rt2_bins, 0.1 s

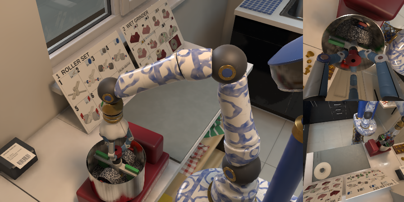R 434 128 1099, -1 3 -100, -100 8 2, 31, tips 0 -22 145, 19 11 146, -22 13 146. Base. Camera -41 657 1961, 40 -62 -67, -84 -55 1

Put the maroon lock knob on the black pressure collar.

0 128 128 126 128 128 128 227 128 128 128 128 128 128 128 128 128 128 128 128
